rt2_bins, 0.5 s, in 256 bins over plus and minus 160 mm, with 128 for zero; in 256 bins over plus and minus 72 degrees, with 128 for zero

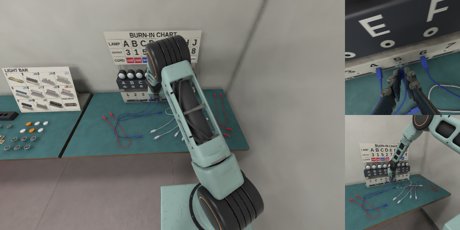R 694 186 70, 49 -1 -87, -2 -100 0, 11. Camera -3 130 708, 64 -4 -77, -6 -100 0

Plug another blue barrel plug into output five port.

0 136 128 128 128 128 128 245
